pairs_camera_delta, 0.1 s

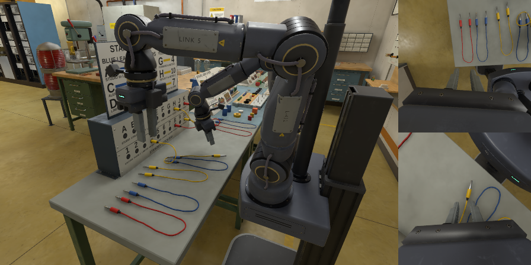R 52 36 993, 27 82 50, 34 41 -85, 26. L -127 3 532, -1 91 42, 56 -35 75, 26. Base. Camera 544, 1 -90 -43

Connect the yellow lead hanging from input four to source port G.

R: position x=+24 y=+11 z=+5 rotation rx=-0.5 ry=+10.9 rz=+5.9 | L: position x=+0 y=+0 z=+0 | base forward=+0 left=+0 turn_left=+0.0
